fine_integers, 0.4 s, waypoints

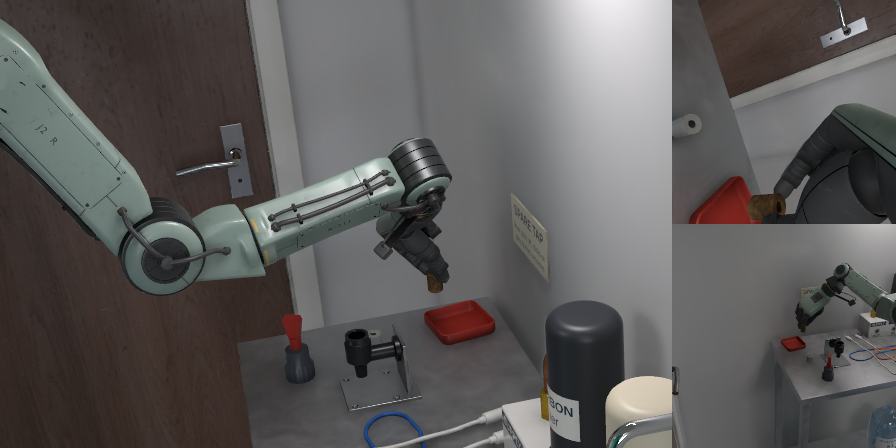R 607 289 125, 41 22 -89, -48 88 0, 8, tips 20 36 149, 21 73 150, 8 54 77, -13 51 68. Camera 467 -1144 821, 1 92 -39, 99 -6 -12
60743,28881,12527,-6568,25867,1602,813,1962,3617,14852,2104,7291,15012,815,5390,7677,-1325,5119,6817

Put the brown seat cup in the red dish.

63971,31781,7787,-6535,25791,1614,0,2069,4678,14585,2230,6289,14690,812,5382,7620,-1322,5121,6858
